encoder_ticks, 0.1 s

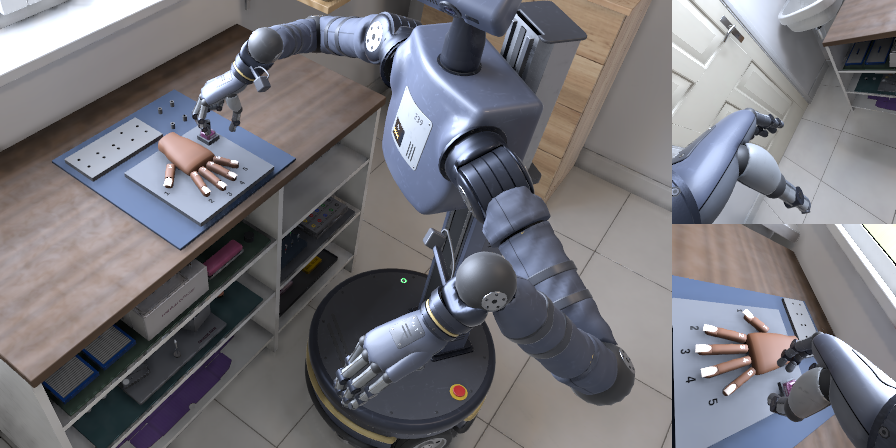R joints 19 62 -15 137 45 -92 53, 434 -294 100, 0 1 -100, 99 -12 0, 39, tips 15 20 124, 24 75 125, 6 75 125, -10 41 66, -21 39 60. L joints -27 67 67 127 83 -97 15, 350 458 232, 0 0 -100, -100 0 0, 96, tips 15 12 123, 21 -106 124, 4 -106 125, -13 -107 122, -28 -104 102. Torso joints 579. Base. Camera 622 866 1032, -27 -63 -73, -95 31 8
2269,2754,1880,3612,2561,999,2650,39,15,20,124,24,75,125,6,75,125,-10,41,66,-21,39,60,1743,2811,2812,3491,2992,943,2224,96,15,12,123,21,-106,124,4,-106,125,-13,-107,122,-28,-104,102,579,0,0,2048

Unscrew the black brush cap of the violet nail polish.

2311,2714,1845,3600,2483,880,2775,40,15,19,124,24,75,126,7,75,125,-10,40,66,-21,40,60,1743,2811,2813,3491,2992,942,2224,96,15,12,123,21,-106,124,4,-106,125,-13,-107,122,-28,-104,102,579,0,0,2048
